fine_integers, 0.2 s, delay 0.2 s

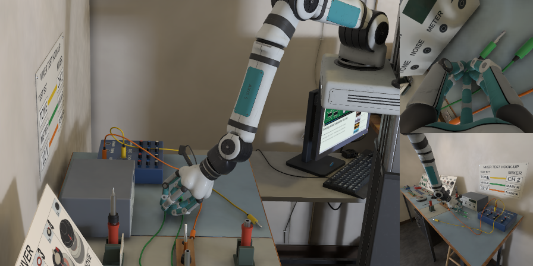R 542 415 34, 67 -1 -74, -74 1 -67, 11, tips 0 -13 147, 12 -4 147, 7 12 147, -7 12 147, -13 -4 147. Camera 243 1944 853, 13 -92 -36, -99 -16 5
54180,41467,3369,-17800,18151,-6965,1117,0,-1307,14676,1236,-394,14686,682,1170,14685,-721,1217,14729,-1252,-404,14681

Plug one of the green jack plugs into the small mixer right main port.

54660,40493,6176,-15917,20333,-7798,3535,0,-2573,14646,2445,-815,14638,1465,2074,14654,-1467,2041,14668,-2461,-775,14633
